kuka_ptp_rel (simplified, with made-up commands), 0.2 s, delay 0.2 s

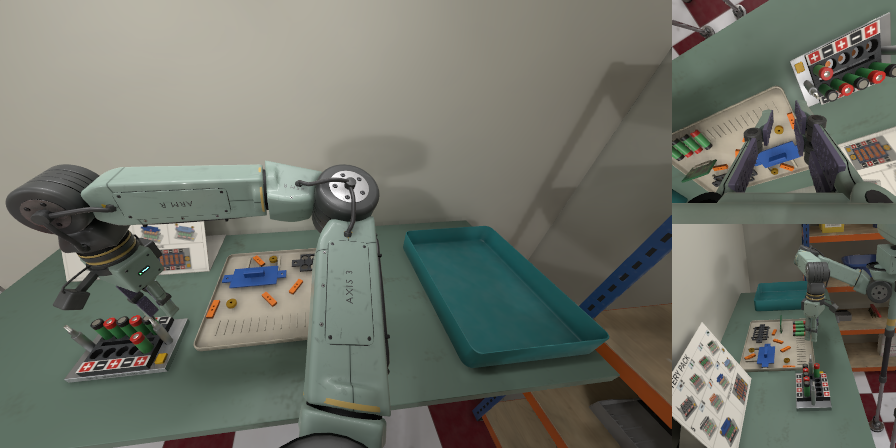R joints 16 112 -76 110 -68 96 -57, 554 293 171, 6 -2 -100, 43 90 1, 27. Torso joints 614. Base. Camera 243 -11 560, 81 -10 -58, -12 -99 0

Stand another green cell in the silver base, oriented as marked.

PTP_REL {A1 7.69, A2 -1.89, A3 1.85, A4 6.01, A5 -2.11, A6 0.24, A7 -5.17}
